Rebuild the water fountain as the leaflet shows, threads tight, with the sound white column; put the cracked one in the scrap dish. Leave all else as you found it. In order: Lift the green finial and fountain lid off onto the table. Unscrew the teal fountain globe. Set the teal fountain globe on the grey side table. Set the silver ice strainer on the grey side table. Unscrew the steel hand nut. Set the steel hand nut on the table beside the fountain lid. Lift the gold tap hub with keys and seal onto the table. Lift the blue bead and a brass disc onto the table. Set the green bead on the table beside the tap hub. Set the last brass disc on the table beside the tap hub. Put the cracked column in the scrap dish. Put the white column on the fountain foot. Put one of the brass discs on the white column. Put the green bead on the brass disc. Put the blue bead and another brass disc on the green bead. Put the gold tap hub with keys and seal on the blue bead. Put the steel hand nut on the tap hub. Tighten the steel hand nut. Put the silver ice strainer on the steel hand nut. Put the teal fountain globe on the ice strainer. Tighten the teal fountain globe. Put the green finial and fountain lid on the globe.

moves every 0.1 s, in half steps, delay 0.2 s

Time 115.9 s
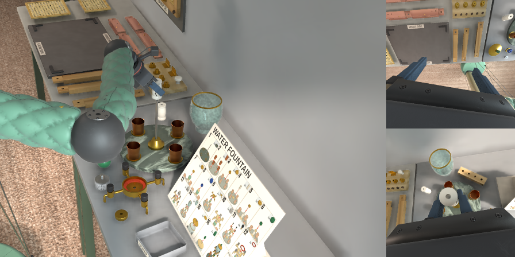C535 R486728634555577532550500414032e456671490 L416676766500600500511500401110e305676791

R504516415501498499500
R506536402e463522416
R506540400500498500500
R507544398499498501500
R507544398
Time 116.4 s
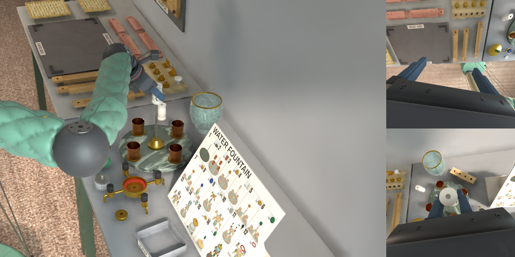C535 R488727617556576533551500414032e449670473 L416675765500600500511500401110e305676791

R506542400500498500500
R506544397500496500500e440520418
R506544397e440516427
R506544397e440516433
R506544400500498500500e440516438
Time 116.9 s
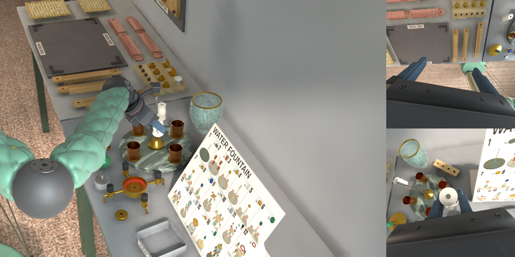C535 R489739590554577534553500415032e433676449 L416676766500600500511500401110e305676791

R509544397e434516435
R509540397500498500500e436508442
R506542400e439506448
R506544397500498500500e438510454
R507544398e440506455
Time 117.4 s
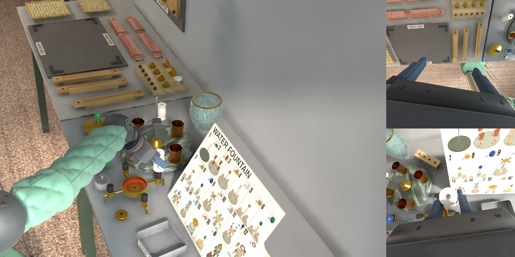C535 R491752563554577535555500416032e414679431 L416675766500600500511500401110e305676791

R509544397500498500500e443504461
R507544398500498500500e445506467
R504544407e454504472
R504548415499498499500e462506478
R504542443e482510490
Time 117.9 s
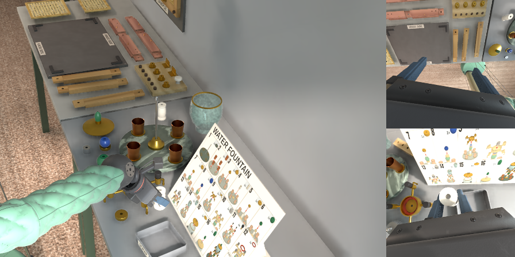C535 R493764537553577537557500418032e396681418 L416675766500600500511500401110e305676791

R502528470e499504499
R499516487
hold
hold
R497496500
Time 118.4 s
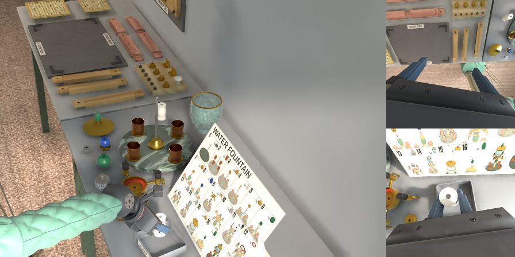C535 R494774524553577537557500418032e390682415 L416676766500600500511500401110e305676791

hold
hold
hold
R500500500
hold
hold
